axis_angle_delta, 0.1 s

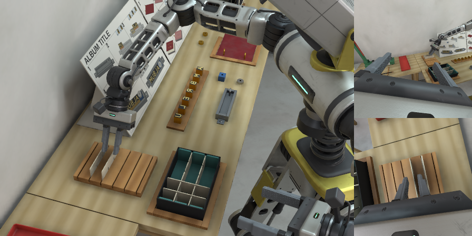R 545 -211 81, 27 40 -88, 82 -57 0, 24. L 356 286 357, 67 -73 -14, -74 -62 -28, 110. Base. Camera 687 748 1051, -25 -71 -66, -95 31 4

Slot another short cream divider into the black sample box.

right position: 0.1 0.1 -0.3
left position: 0.0 0.0 0.0
base: 0.0 0.0 0.0
